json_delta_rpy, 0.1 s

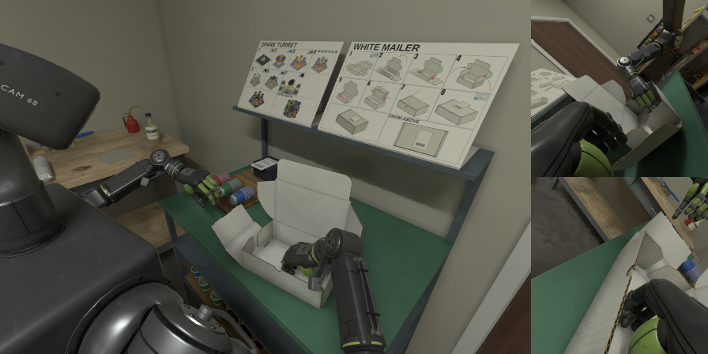R 461 -148 897, 16 4 -99, -2 100 3, 50, tips 8 1 125, 20 66 124, 4 68 126, -12 69 121, -21 38 55. L 475 194 1017, 18 -53 -83, 0 84 -54, 53, tips 15 0 125, 21 -69 125, 4 -68 125, -13 -70 122, -15 -27 74. Base. Camera -3 -370 1501, 72 50 -48, 57 -82 -1

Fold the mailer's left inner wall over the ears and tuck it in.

{"right": {"grip": 0.49}, "left": {"position": {"x": 1.8, "y": 7.1, "z": -13.5}, "rotation": {"roll": -1.6, "pitch": -0.9, "yaw": -1.6}}}
